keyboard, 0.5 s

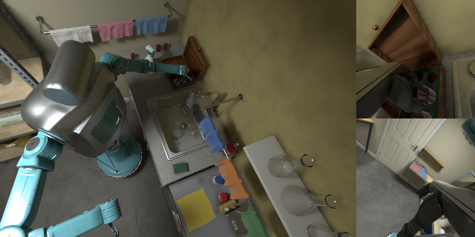R -234 946 -91, 0 100 0, -98 0 -21, 96, tips 15 -12 123, 21 106 124, 4 106 125. L 231 1186 906, 0 100 1, -40 0 -92, 54, tips 15 -12 124, 21 -81 125, 4 -81 126. Base. Camera 1278, 14 91 40, 99 -15 0

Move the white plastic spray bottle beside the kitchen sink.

L> a3 r8
